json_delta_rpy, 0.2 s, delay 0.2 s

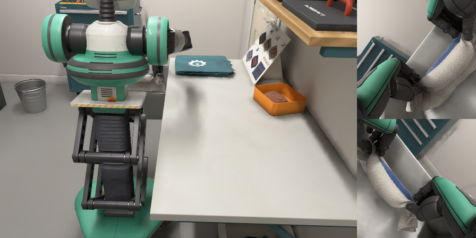R 693 -126 721, 1 -4 -100, 95 31 0, 1, tips 26 36 124, 21 56 127, 3 47 126, -13 47 121, -27 49 110. L 698 37 725, 30 6 -95, -91 31 -27, 3, tips 13 -37 124, 23 -56 127, 1 -54 127, -13 -48 122, -27 -49 110. Base. Camera -1206 -309 1520, 86 1 -51, 3 -100 2

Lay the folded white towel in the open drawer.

{"right": {"position": {"x": -16.4, "y": 0.2, "z": -21.3}, "rotation": {"roll": -0.3, "pitch": 1.8, "yaw": 0.3}, "grip": 0.00}, "left": {"position": {"x": -16.1, "y": -0.4, "z": -20.4}, "rotation": {"roll": 0.1, "pitch": 2.1, "yaw": -0.1}, "grip": 0.00}}
